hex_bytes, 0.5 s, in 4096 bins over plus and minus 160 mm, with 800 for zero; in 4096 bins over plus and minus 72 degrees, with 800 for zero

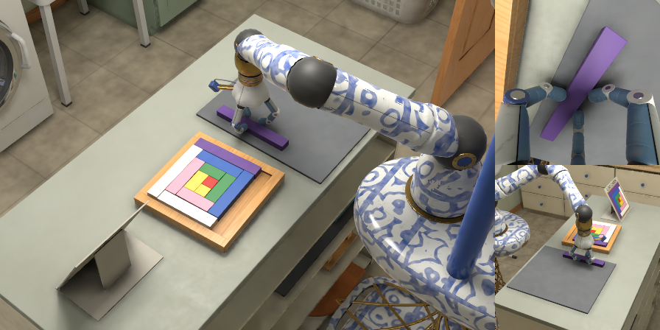R -3 1294 1277, 0 100 -1, 62 1 79, 36, tips 0 -27 133, 21 14 132, -21 14 132. Base. Camera 1315, -1 75 66, 100 1 0

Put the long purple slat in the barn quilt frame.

79474D6758017FE780C2B800800800800800800800800800800800800
